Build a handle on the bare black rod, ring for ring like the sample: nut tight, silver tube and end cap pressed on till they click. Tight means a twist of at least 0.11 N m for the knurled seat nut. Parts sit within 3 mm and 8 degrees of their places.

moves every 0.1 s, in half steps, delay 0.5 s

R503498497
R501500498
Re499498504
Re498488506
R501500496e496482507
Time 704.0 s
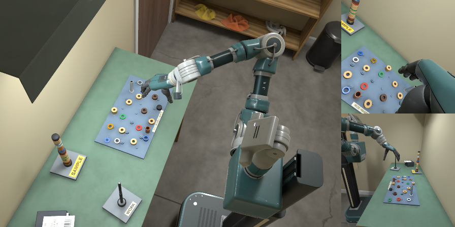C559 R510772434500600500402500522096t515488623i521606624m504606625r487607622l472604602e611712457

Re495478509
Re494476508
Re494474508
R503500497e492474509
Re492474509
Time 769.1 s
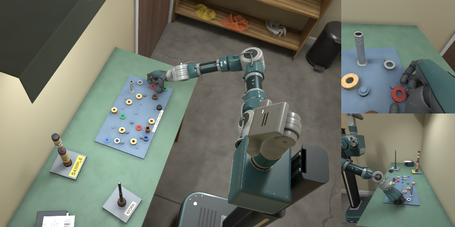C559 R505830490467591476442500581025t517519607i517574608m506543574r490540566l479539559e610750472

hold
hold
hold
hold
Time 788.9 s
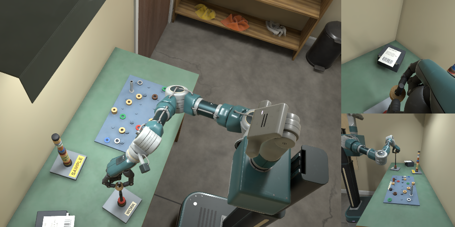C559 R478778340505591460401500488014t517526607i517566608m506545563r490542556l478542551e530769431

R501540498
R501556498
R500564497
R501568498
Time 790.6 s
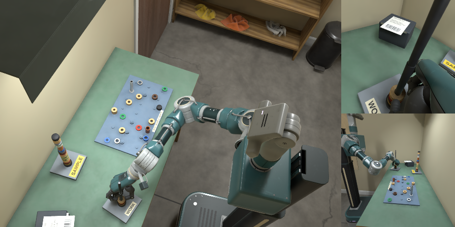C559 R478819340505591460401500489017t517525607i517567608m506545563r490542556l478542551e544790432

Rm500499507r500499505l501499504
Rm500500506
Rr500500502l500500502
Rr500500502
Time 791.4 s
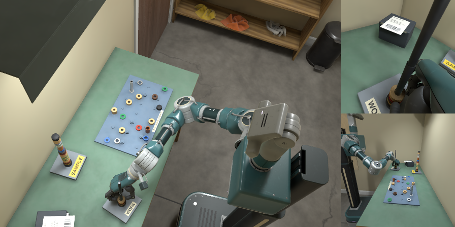C559 R478819340505591460401500489022t516521607i517572608m506543573r490540562l479540555e544790432

R496482546
R498482561500502500500i500502500
R511486580499512502500
R527494593497522500500
R536498598496528502500
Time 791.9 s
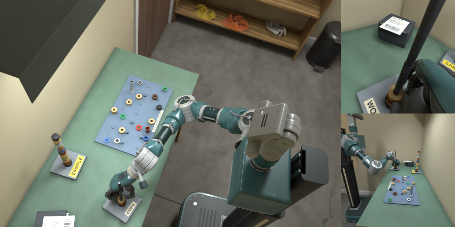C559 R477818342505591460401500489022t516521607i517572608m506543574r490540565l478540558e544789433

R537500599496530502500e584486565
R537502599496530502500e586478562
R539500600496530502500e588472557
R540502599497532500500e590470552
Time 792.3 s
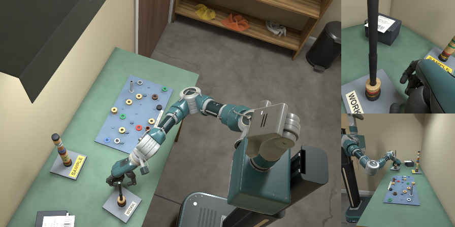C559 R479815356502591459400499494025t516519607i517574608m506543574r490540566l478540559e549786442

R539500600497532500500e589462546
R537500599496530502500e590454542
R537502599496530502500e587446539
R537502599496530502500
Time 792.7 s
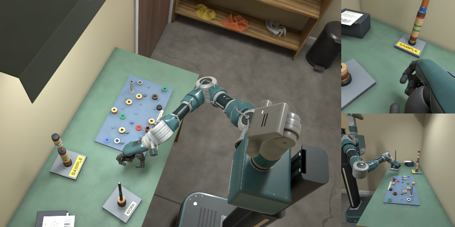C559 R486815377491590456401498516025t516519607i517574608m506543574r490540566l478540559e567783455

R537500599496530502500
R540504599497530500500
R539510597497532500500
R535522589496530502500
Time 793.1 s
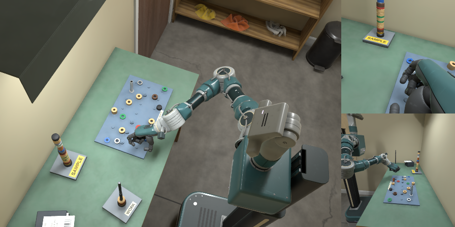C559 R494815399480588457407498538025t516519607i517574608m506543574r490540566l478540559e586775465

R530532577496528502500
R522532555497522500500
R516524534500514500500
R508514515500506500500
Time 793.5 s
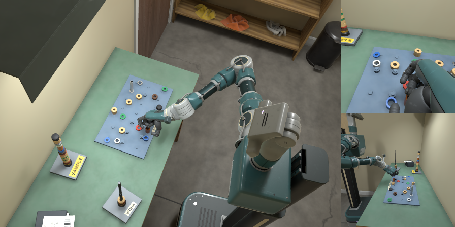C559 R502816420470587460418498557025t516519607i517574608m506543574r490540566l478540559e602762471

hold
hold
hold
R498502499503500497500
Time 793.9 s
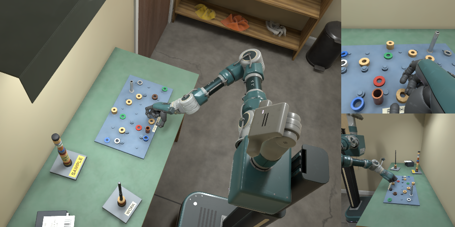C559 R507822435463585464430499571025t516519607i517574608m506543574r490540566l478540559e610752472

R496506502505500494500
R492508504509500492500
R491510505511500491500
R492514504511500491500
R495516503508500491500t500502500i500497500
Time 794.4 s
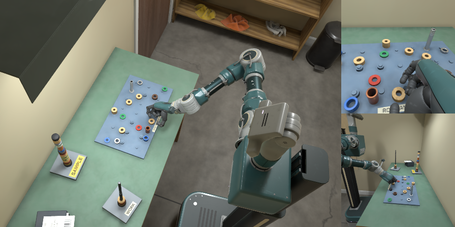C559 R507823436462585464431499572025t516519607i517574608m506543574r490540566l478540559e611752471

R497518503t501508500i501492500
R500518500t501506500i500499500
R503512497t500502499i500498499m500500499r500500499l501500499
Ri500496500m500500501r499500500l501499500
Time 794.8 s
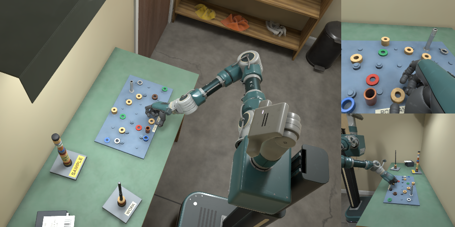C559 R506826438468590469431500572025t516519607i517574608m506543574r490540566l478540559e608757471

Rt500501500i500495500
Rt501503500i501496500m500500501r500500501
Rt501502500i500499500
Rt500501499i500498499m500500499
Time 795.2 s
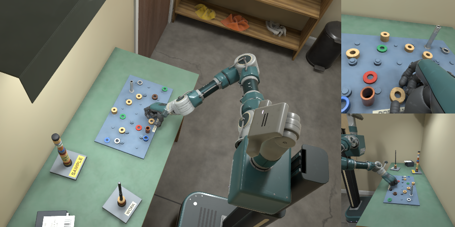C559 R505829438471591472431500572017t517525607i517569608m506543574r490540566l478540559e607759471

Rt500503499i501495498m500500497r500501498l500501498
Rt500505498i501494497r500500497l501500497
R501496498i501494498m500500497r500500497l501500497
R501488498t500506498i501493498m500500497r500500497l501500497
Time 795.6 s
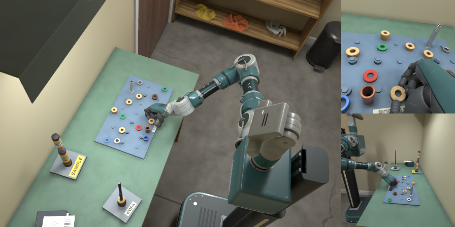C559 R505830438471591472431500572015t517525606i517567608m506543575r490540566l479539560e607760471

R500474497m500500497r500500497
R500454497501494498500m500500497r500500497l500500498
R498440490501488498500i501492497m500500497r500500497l500500498
R490430465500482500500
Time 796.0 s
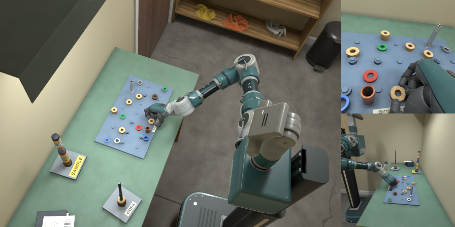C559 R505830438470591472431500572014t517526606i518566607m506543572r490540564l479539558e607760471

R481426435500476500500m500500497r500501497l500501498
R474428416500474500500
R470432408500474500500e450530497
R472434406500474500500m500501498r499501499l500501499e438534493
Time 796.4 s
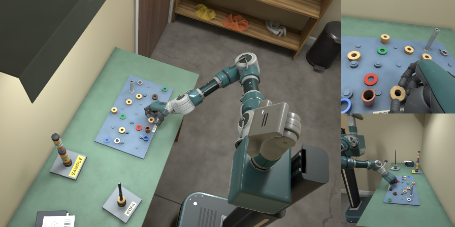C559 R505825438471591471430500571014t517526607i517566608m506543569r490540561l479539555e607757471

R472432406500474500500
R473434404499474502500
R473434404499474502500m500501499r500502499l500501499
R472434406500474500500
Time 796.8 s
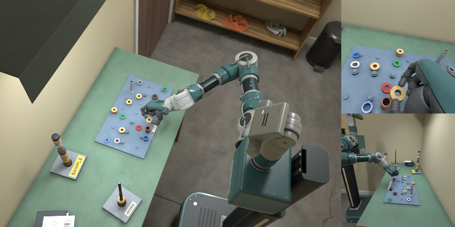C559 R502810427476592468420500559014t517526607i517566608m506543565r491541558l479540552e604758471

R472434406500474500500
R473436404500474500500
R474436406500474500500e400490458
R474434406500474500500
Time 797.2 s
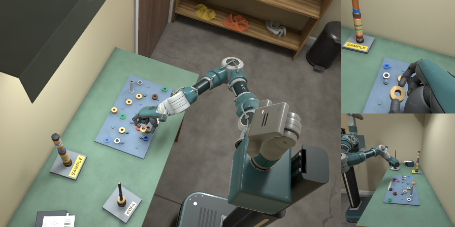C559 R496796408482591464410500543014t517526607i517566608m506544563r490541557l478541552e588766469

R472434406500476500500
R471440403500474500500
R471448400499474502500
R472462399499476502500
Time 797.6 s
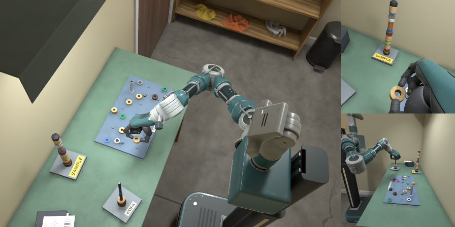C559 R490783388490591461403500526015t517526607i517566608m506545563r490543556l478542551e566770462

R474476403500478500500
R479486422500482500500
R487494447499488502500
R495498475499494502500
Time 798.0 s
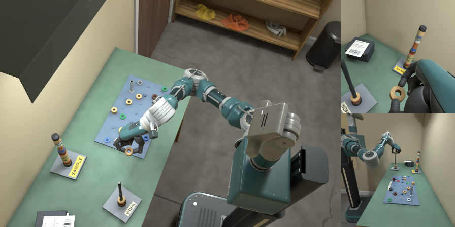C559 R484770369498592460400501507015t517526607i517566608m506545563r490543556l478542551e545766450

hold
hold
hold
R503500481
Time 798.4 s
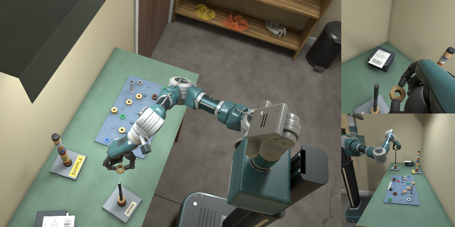C559 R478764350505592460400501491015t517526607i517566608m506545563r490543556l478542551e531762436

R505502465
R508504460
R507508467
R504514480t499505497
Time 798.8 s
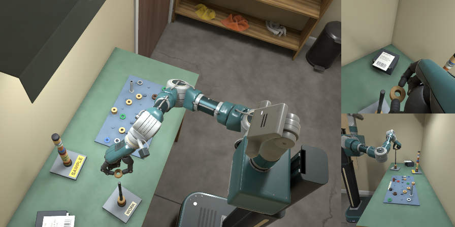C559 R477764347505591460401500488015t517526607i517566608m506545563r490543556l478542551e530762434

R502520491
R501528498e508510506
R501540498
R501558498
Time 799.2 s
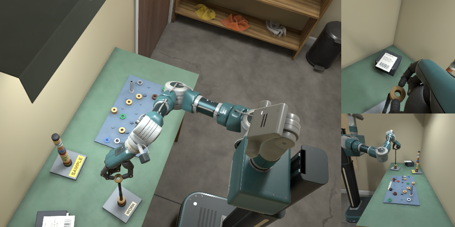C559 R477764342505591460401500488015t517526607i517566608m506545563r490543556l478542551e528762431

R501572498
R501580498
R501582498
R501572498
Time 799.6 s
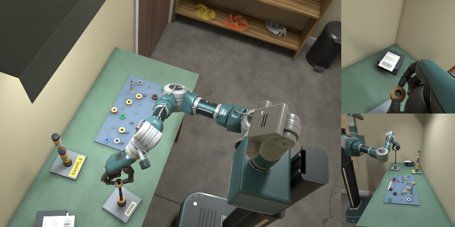C559 R478768340505591460401500488015t517526607i517566608m506545563r490543556l478542551e528764430

R501556498
R501544498
R501542498
R501556498
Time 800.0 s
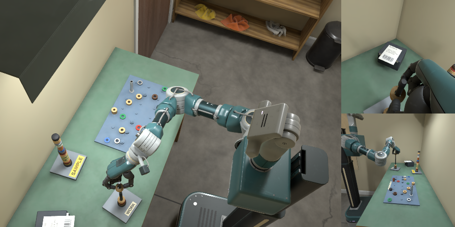C559 R478782340505591460401500488015t517526607i517566608m506545563r490543556l478542551e532772431

R500568497e520526504
R501570498
R501566498
R500552500
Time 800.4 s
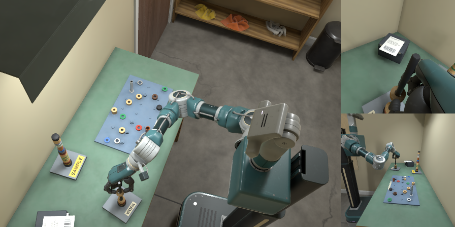C559 R478794340505591459401500488015t517526606i517566608m506545563r490543556l478542551e536779432

R501532498t499504498i501494498
R501514498t500501499i501498499
Rt500499500i500501500
R500502497t500498500
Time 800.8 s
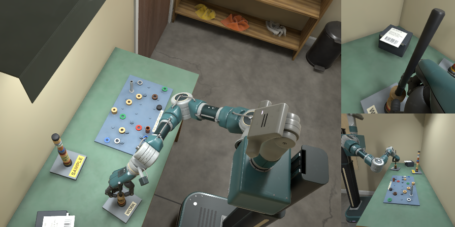C559 R478808340505591460401500488015t517526607i517566608m506545563r490543556l478542551e540784433

Rt499498500i499502500
Rt499497500i499503500
R501498498t499495500i499504500
hold
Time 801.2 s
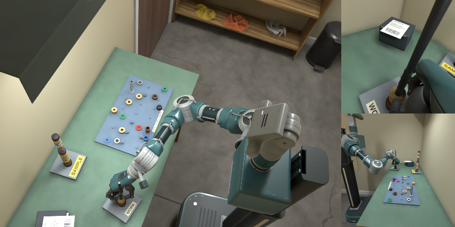C559 R478815340505591460401500488015t517526607i518566608m506545563r490543556l478542551e542788432

Rt500499500i499503500m500499504r500499504l500499503
Rt501502500i500502500m500498507
Rm500498507r500498507l501498506
Rm500500506l500499503
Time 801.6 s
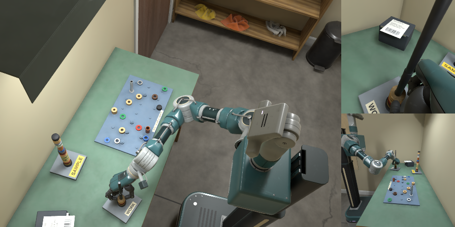C559 R477816340505591460401500488019t516523607i517568608m506545563r490543556l478542551e542788432

Rm500500505r500501503l500500503
Rr500500502l500500502
Rr500500502
Rr500499502
